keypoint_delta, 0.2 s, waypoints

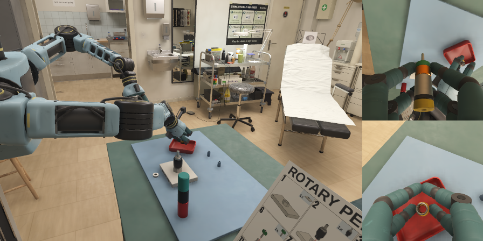R 21 485 888, 40 76 51, 79 0 -62, 0, tips 19 -7 130, 19 6 130, -19 17 131, -19 -17 131. L -160 374 873, 34 86 -37, 75 0 66, 16, tips 19 16 131, 19 -16 130, -19 -6 130, -19 6 130. Base. Camera 1407, 1 41 91, 100 -2 0

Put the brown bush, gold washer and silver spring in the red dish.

R498514501500502499500502499t500502499i500497498m500496499r500504499 L500500500489500490511500510t500492497i500513494m500510495r500490495 B500500500
